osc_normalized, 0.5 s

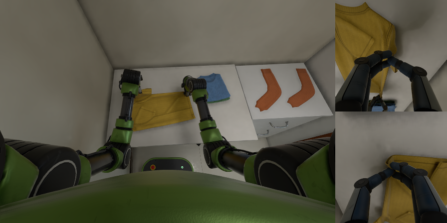R 604 -125 829, 13 2 -99, -94 -32 -13, 0, tips 0 -3 140, 12 6 144, -12 7 144. L 574 179 898, 2 1 -100, 98 21 2, 0, tips 0 1 139, 12 -7 144, -12 -6 144. Base. Camera 93 0 1657, 40 0 -92, 0 -100 0

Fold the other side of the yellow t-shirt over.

[-0.107, -0.021, 0.007, 0.045, -0.168, -0.002, 1.00, 0.000, 0.000, 0.000, 0.000, 0.000, 0.000, 0.000, 0.000, 0.000, -0.353, -0.080, 0.004, 0.012, -0.054, 0.000, 1.00, 0.000, 0.000, 0.000, 0.000, 0.000, 0.000, 0.000, 0.000, 0.000, 0.000, 0.000, 0.000]
